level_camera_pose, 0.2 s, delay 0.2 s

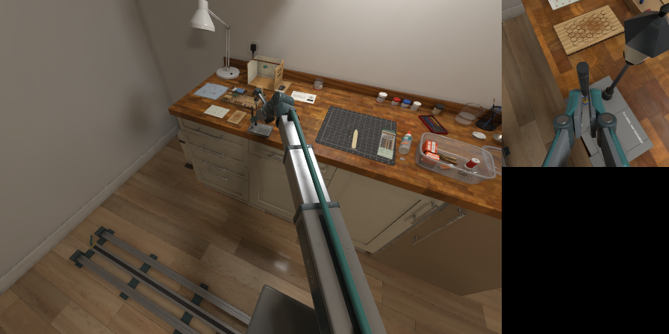R 17 587 811, -45 72 54, 76 -2 65, 6. Camera 665, 0 76 65, 100 0 0
R504647453455572554576498565006

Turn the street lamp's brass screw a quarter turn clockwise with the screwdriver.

R503647452477572566594499535000
